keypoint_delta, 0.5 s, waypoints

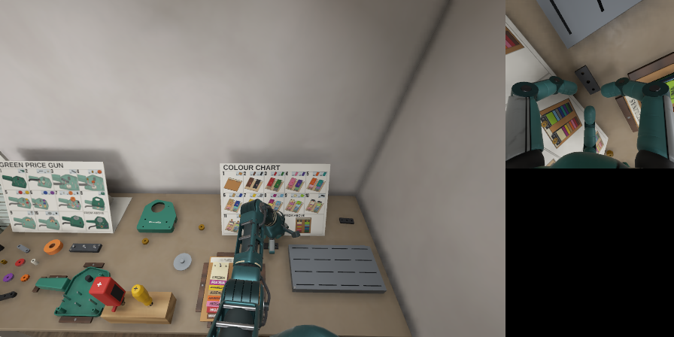R 67 798 449, 2 100 -1, -87 1 -49, 39, tips 0 -30 138, 23 13 134, -23 13 135. Base. Head -55 43. Camera 841, 0 68 73, 100 0 0

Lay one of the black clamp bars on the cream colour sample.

R508519506502501507490500500t500498498i503502502m496503502 B500500500 E501500
